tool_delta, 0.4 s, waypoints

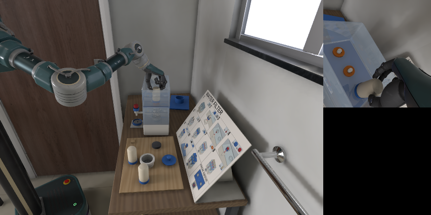R -29 364 849, 4 99 -9, 90 0 44, 34, tips 14 24 124, 24 73 125, 6 73 125, -10 40 63, -21 39 57. Base. Camera 628, 0 49 87, 100 0 0

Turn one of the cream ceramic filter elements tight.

R500501500510500600485t502512498i499494499m500494499r500501495l501501497 B500500500
